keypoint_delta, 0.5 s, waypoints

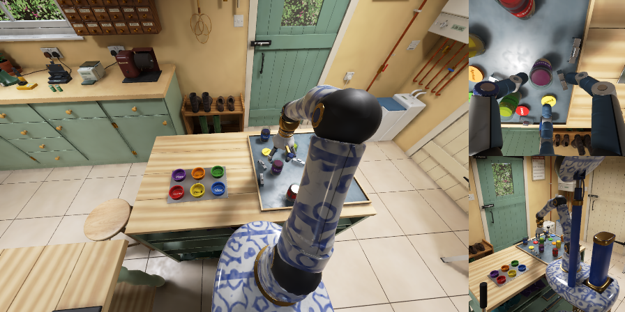R 207 599 500, 0 100 0, -91 0 42, 69, tips 0 -43 146, 37 21 147, -37 21 146. Base. Head -4 50. Camera 742, 0 77 64, 100 0 0

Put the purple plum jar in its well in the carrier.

R511527505507499498499500503t500500500i500500500m500500500
